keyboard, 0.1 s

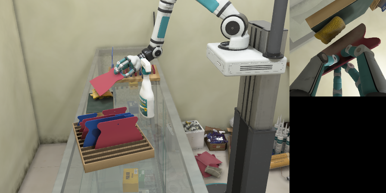R -168 542 1565, -85 41 -34, -38 -91 -15, 1, tips 0 -8 145, 24 -9 145, 6 7 144, -6 7 144, -24 -8 146. Base. Camera 696, -1 40 92, 100 2 0

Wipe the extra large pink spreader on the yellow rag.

> a1 f7 w2 x1
